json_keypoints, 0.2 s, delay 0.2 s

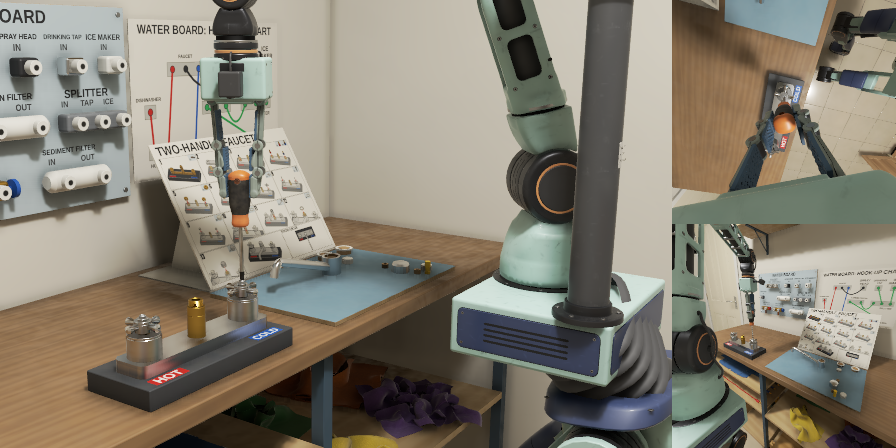R 418 234 257, -1 -1 -100, -88 -47 1, 31. Base. Camera -403 1182 467, 55 -81 -21, -82 -57 1
{"arm": {"points": [419.3, 235.3, 376.6, 440.9, 246.5, 256.4, 395.9, 222.3, 256.9]}, "base": [0.0, 0.0, 0.000]}

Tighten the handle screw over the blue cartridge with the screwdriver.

{"arm": {"points": [417.7, 234.6, 372.6, 426.9, 231.7, 252.6, 407.4, 236.2, 252.6]}, "base": [-0.1, -0.1, 0.000]}
